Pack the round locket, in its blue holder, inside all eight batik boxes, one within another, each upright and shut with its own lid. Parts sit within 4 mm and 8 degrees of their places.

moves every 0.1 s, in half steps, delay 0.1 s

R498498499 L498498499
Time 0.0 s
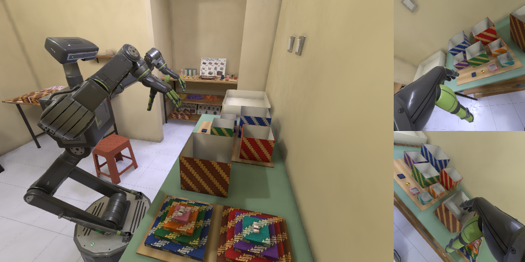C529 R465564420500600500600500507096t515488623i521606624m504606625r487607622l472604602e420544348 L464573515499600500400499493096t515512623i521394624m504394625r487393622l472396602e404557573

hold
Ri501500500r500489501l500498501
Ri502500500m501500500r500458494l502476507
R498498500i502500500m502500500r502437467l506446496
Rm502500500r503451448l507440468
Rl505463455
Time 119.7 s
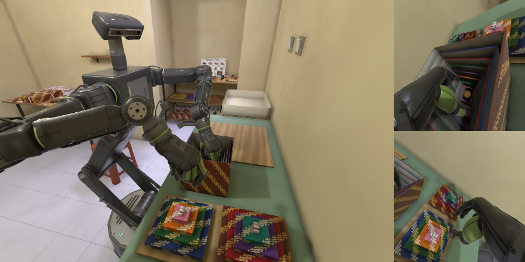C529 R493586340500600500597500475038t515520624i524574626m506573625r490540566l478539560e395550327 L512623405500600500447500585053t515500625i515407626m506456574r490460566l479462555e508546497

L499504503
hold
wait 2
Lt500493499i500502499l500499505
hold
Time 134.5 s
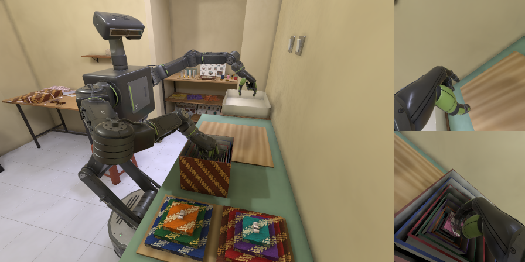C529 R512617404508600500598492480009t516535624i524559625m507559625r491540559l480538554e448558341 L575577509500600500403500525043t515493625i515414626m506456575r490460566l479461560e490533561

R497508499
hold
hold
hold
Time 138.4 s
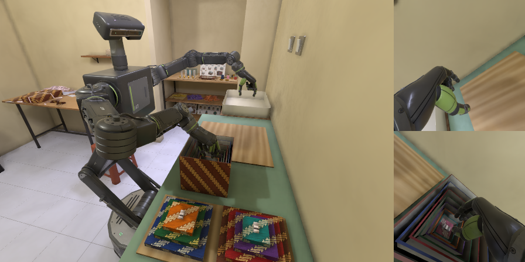C529 R512609405508600497598492481021t516529624i524564626m506565626r491540563l479538557e449555342 L575577509500600500403500525043t515493625i515414626m506456575r490460566l479461560e490533561

R499400498l500501502
R504410488r500500502
R511424472
R518448453501502502500r499501501
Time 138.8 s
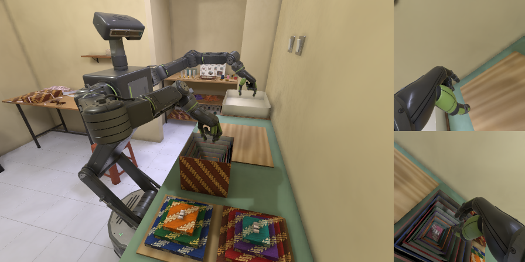C529 R513589403508600497598492481021t516529625i524565625m506565626r491540565l479539559e447544341 L575577509500600500403500525043t515493625i515414626m506456575r490460566l479461560e490533561

R526474436
R532500423501502502500
R534522415502502503500
R535532412
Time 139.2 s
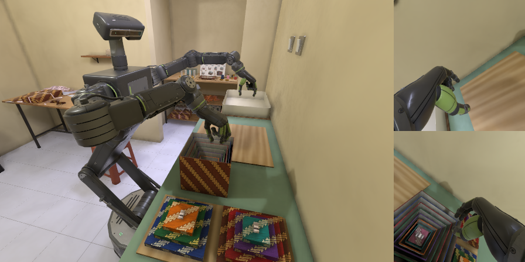C529 R519585389506600498598494480021t516529625i524565625m506565626r490540566l478539559e441543337 L575577509500600500403500525043t515493625i515414626m506456575r490460566l479461560e490533560

R536534414501502502500
R536534414
R536532414501502502500e489512493
R536534414e499510498
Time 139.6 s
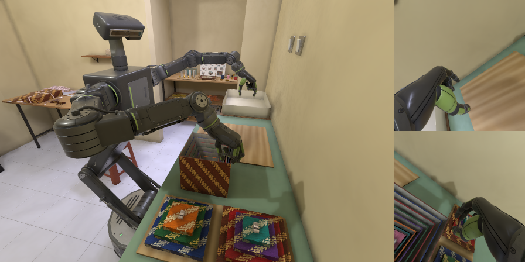C529 R527593369504600499598496479021t516529625i524565625m506565626r490540566l478539559e436548334 L575577508500600500403500525043t515493625i515414626m506456575r490460566l479461560e490533561

R536534414500502500500
R536536414501504502500
R536536414
R537534416500502500500
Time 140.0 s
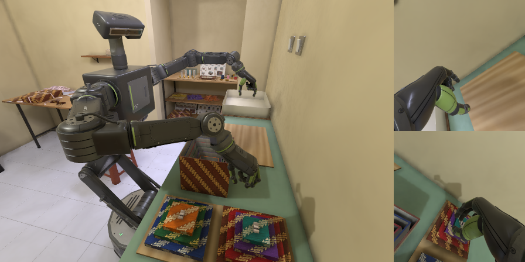C529 R536601350501600500597499477021t516529625i524565625m506565626r490540566l478539559e436550334 L574577508500600501403500525043t515493625i515414626m506456575r490460566l479461560e490532561

R534534419500502500500
R530538434500502500500
R522542448
R512542471500500500500
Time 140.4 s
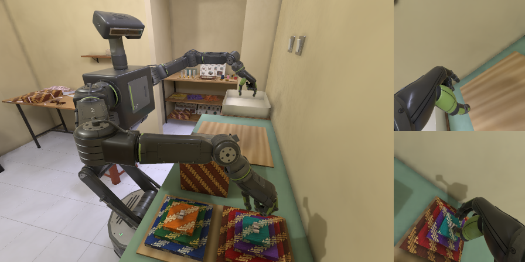C529 R543610333500600500597500476021t516529625i524565625m506565626r490540566l478539559e441555337 L575577508500600501403500525043t515493625i515414626m506456575r490460566l479461560e490532561

R504536488
R501520497
R498508501
hold
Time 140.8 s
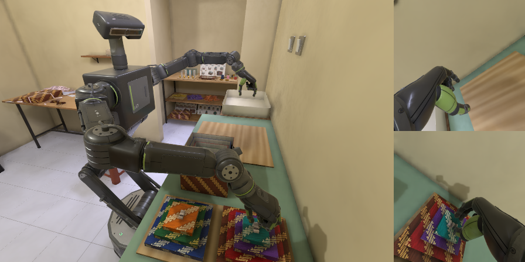C529 R544617330500600500597500476021t516529625i524565625m506565626r490540566l478539559e444559339 L574577508500600501403500525043t515493625i515414626m506456575r490460566l479461560e490532561

hold
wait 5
R497496502
hold
hold
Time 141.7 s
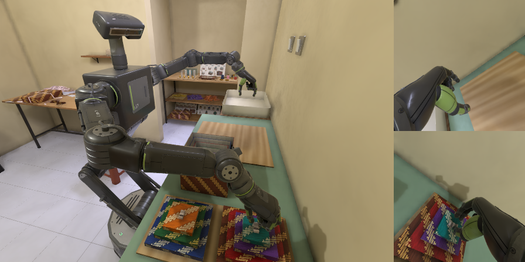C529 R544617331500600500597500476021t516529625i524565625m506565626r490540566l478539559e444559339 L574577508500600500403500525043t515493625i515414626m506456575r490460566l479461560e490532561

hold
R498500501
R496506500
R494508499500498500500
R494508499
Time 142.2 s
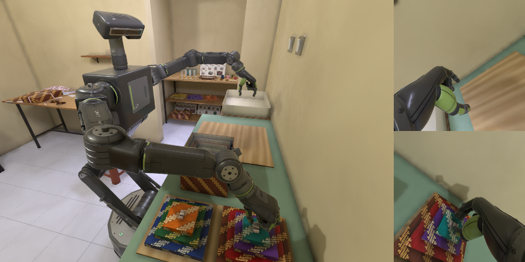C529 R544618330500600500597500476021t516529625i524565625m506565626r490540566l478539559e444559339 L575577508500600500403500525043t515493625i515414626m506456575r490460566l479461560e490532561

R494508499500498500500
R497508499
R497508499
R498506501
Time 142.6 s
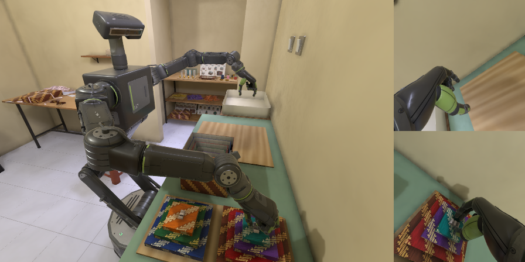C529 R544620330500600500597500477021t516529625i524565625m506565626r490540566l478539559e444560339 L574577508500600501403500525043t515493625i515414626m506456575r490460566l479461560e490532561

R498506501
R498506501
R497508502
R497508502
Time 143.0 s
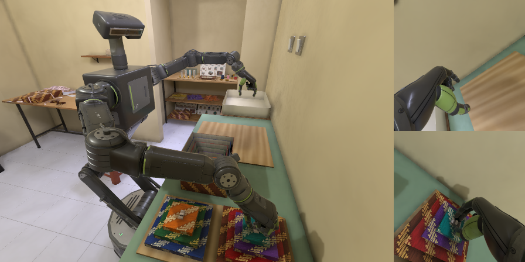C529 R544622330500600500597500477021t516529625i524565625m506565626r490540566l478539559e444561339 L574577508500600500403500525043t515493625i515414626m506456575r490460566l479461560e490532561

R498508501
R498498501t499500500
hold
hold
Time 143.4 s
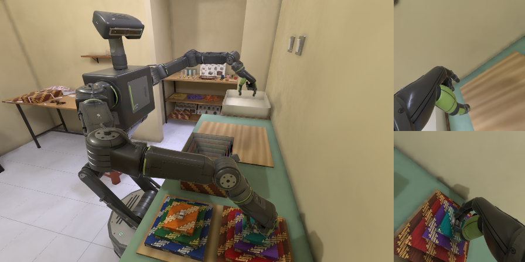C529 R544623330500600500597500477021t515529624i524565625m506565626r490540566l478539559e444561339 L574577509500600500403500525043t515493625i515414626m506456575r490460566l479461560e490532561

hold
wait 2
Rt500505500i500495500m500495500
hold
R497498499t500506500i500495500m500494500
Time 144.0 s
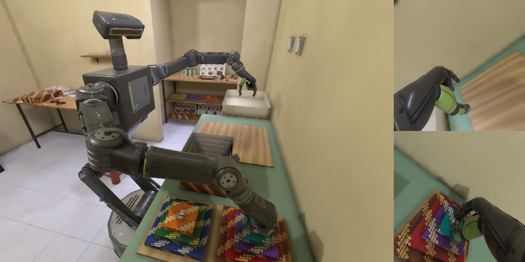C529 R544623330500600500597500477017t515531625i524562625m506563626r490540566l478539559e444561339 L574577508500600500403500525043t515493625i515414626m506456575r490460566l479461560e490532561

Rt500505500i500495500m500494500
Ri500499500m500499500
R497498502t501507498i499497499m500497498
Rt501513495i499495498m500495497r500500497l501501498
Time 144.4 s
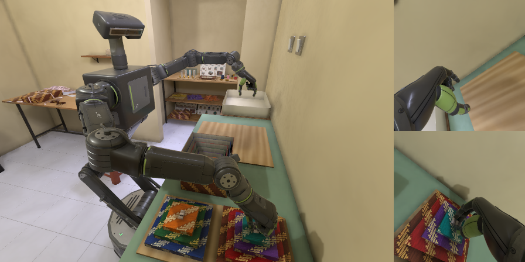C529 R544622330500600500597500477011t515534625i524560626m506560626r490540566l478539559e444561339 L575577508500600500403500525043t515493625i515414626m506456575r490460566l479461560e490532561

Rt502516494i498492497m499492496
Rr500500497l501501497
Rt501516494i498492497m499491496r500500497
Rt501516495l500500498
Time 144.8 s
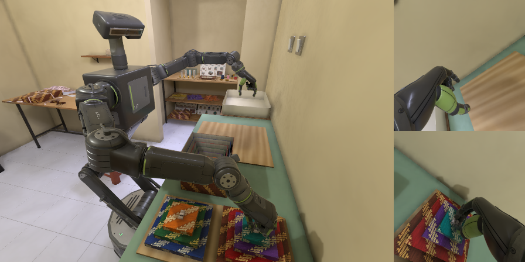C529 R544623330500600500597500477009t515535624i523559625m506559625r490540563l479540556e444561339 L575577508500600501403500525043t515493625i515414626m506456575r490460566l479461560e490532561

Rr500500497l500500498
hold
Rm500492497r500501498l502498499
hold
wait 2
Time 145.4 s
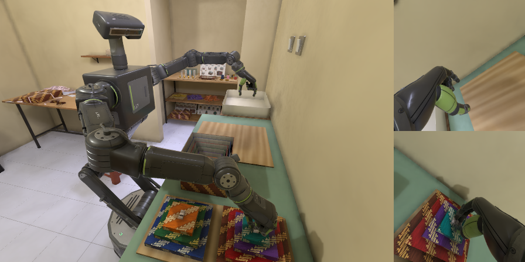C529 R544622330500600500597500477009t515535624i523559625m506559625r490541559l480539554e444561339 L574577508500600500403500525043t515493625i515414626m506456575r490460566l479461560e490532561

hold
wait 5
R497488499
R498474501
R497452502
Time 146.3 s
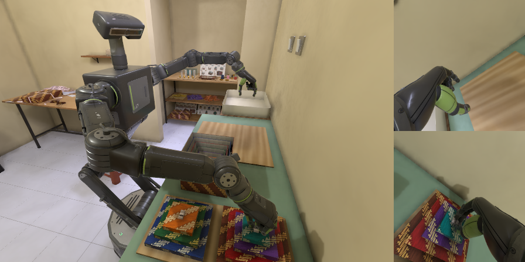C529 R544621330500600500597500477009t515535624i523559625m506559626r490541559l480538554e444561339 L575577508500600501403500525043t515493625i515414626m506456575r490460566l479461560e490532561

R494436509
R486432527
R478436547
R470440566
